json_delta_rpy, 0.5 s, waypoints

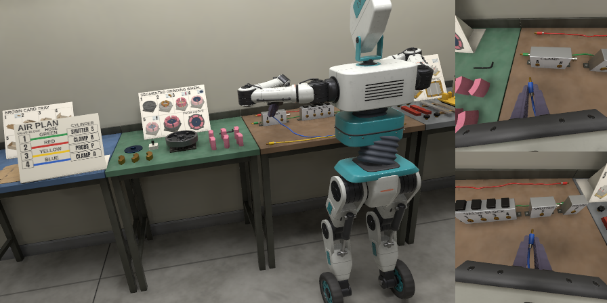R 500 -135 118, 54 -18 -82, -29 -96 1, 14. L 512 332 116, 56 13 -82, 22 -98 0, 14. Base. Camera -1373 813 733, 91 -10 -39, -15 -98 -10

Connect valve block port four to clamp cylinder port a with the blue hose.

{"right": {"position": {"x": 51.0, "y": 59.7, "z": -59.9}, "rotation": {"roll": 0.4, "pitch": -0.6, "yaw": 14.7}, "grip": 0.00}, "left": {"position": {"x": 48.4, "y": -5.6, "z": -58.2}, "rotation": {"roll": 0.1, "pitch": -0.2, "yaw": -12.7}, "grip": 0.00}}
